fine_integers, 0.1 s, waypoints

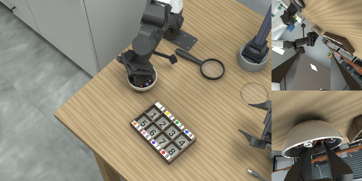R 319 -265 35, 62 -16 -77, 37 92 11, 35. L 274 103 117, 3 -96 -27, 86 16 -48, 75. Camera 819 168 1093, -38 -34 -86, -60 80 -4
31870,-26537,3517,5042,23959,-354,3499,27363,10336,11713,10271,18424,-13654,7500

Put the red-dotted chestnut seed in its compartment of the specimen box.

32229,-26607,3212,5053,23913,-368,3500,27362,10337,11710,10270,18425,-13654,7500
